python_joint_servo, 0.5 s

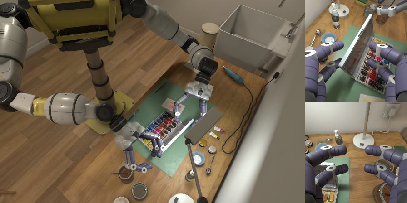R joints 78 5 -89 78 -148 45 -33, 919 254 180, 69 51 -51, 60 -80 1, 45, tips 29 -35 211, 29 35 211, -29 35 210, -29 -35 211. L joints 7 51 7 114 -103 69 -103, 722 496 152, 60 -50 -62, -55 -82 13, 72, tips 29 49 234, 29 -49 235, -29 -50 235, -29 49 235. Torso joints 612. Camera 1162 164 1085, -54 16 -82, 24 97 3
right.servo_j([1.367, 0.080, -1.550, 1.367, -2.588, 0.793, -0.570])
right.gripper.move(0.045)
right.move_thumb(0.029, -0.035, 0.211)
right.move_index(0.029, 0.035, 0.211)
right.move_middle(-0.029, 0.035, 0.210)
right.move_ring(-0.029, -0.035, 0.211)
left.servo_j([0.128, 0.884, 0.116, 1.984, -1.801, 1.201, -1.801])
left.gripper.move(0.072)
left.move_thumb(0.029, 0.049, 0.234)
left.move_index(0.029, -0.049, 0.235)
left.move_middle(-0.029, -0.050, 0.235)
left.move_ring(-0.029, 0.049, 0.235)
torso.move(0.612)

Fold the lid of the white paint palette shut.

right.servo_j([1.468, 0.156, -1.598, 1.292, -2.159, 0.657, -0.932])
right.move_index(0.029, 0.035, 0.210)
right.move_ring(-0.029, -0.035, 0.210)
left.servo_j([-0.023, 0.928, 0.208, 2.146, -1.739, 1.200, -2.114])
left.gripper.move(0.073)
left.move_thumb(0.029, 0.050, 0.235)
left.move_middle(-0.029, -0.048, 0.235)
left.move_ring(-0.029, 0.049, 0.234)
